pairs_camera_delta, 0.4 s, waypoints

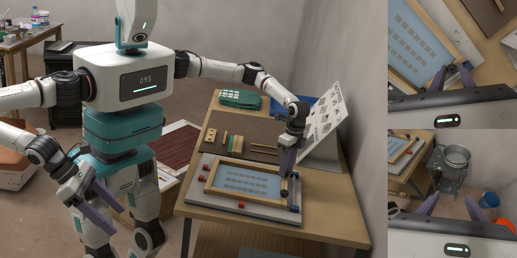R -206 236 1117, 64 72 29, -8 44 -90, 80. L 349 162 1620, -9 89 44, 70 -26 67, 40. Base. Camera 1719, 9 -89 -45

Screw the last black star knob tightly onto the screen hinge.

L: position x=+0 y=+0 z=+0 rotation rx=+3.7 ry=-34.9 rz=-17.2 | base forward=+0 left=+0 turn_left=+0.0
